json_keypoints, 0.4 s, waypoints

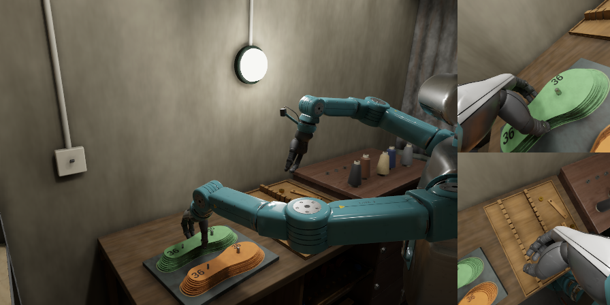R 551 17 228, 7 69 -72, 13 -72 -68, 16, tips 15 31 124, 24 62 125, 6 62 125. L 697 346 56, -1 -5 -100, -97 26 -1, 57, tips 15 -9 125, 24 -83 125, 6 -79 125. Base. Camera 115 996 614, 55 -78 -30, -81 -58 0
{"right": {"points": [542.9, -66.0, 314.3, 549.1, 30.2, 240.6, 553.8, 4.5, 216.1], "thumb": [14.7, 31.3, 124.4], "index": [24.1, 62.0, 125.4], "middle": [6.2, 62.3, 124.9]}, "left": {"points": [698.1, 352.0, 175.4, 660.1, 355.9, 55.3, 734.4, 336.1, 55.7], "thumb": [15.4, -9.2, 124.6], "index": [24.0, -83.1, 125.5], "middle": [6.4, -79.0, 125.3]}, "base": [0.0, 0.0, 0.000]}

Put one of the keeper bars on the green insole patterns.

{"right": {"points": [542.9, -66.0, 314.3, 549.1, 30.1, 240.5, 553.8, 4.5, 216.2], "thumb": [14.6, 31.1, 124.4], "index": [24.1, 61.3, 125.4], "middle": [6.1, 62.3, 124.9]}, "left": {"points": [697.8, 352.0, 231.9, 650.0, 358.4, 111.7, 743.9, 333.5, 112.3], "thumb": [15.4, -0.1, 124.6], "index": [24.0, -92.7, 125.5], "middle": [6.4, -92.8, 125.3]}}
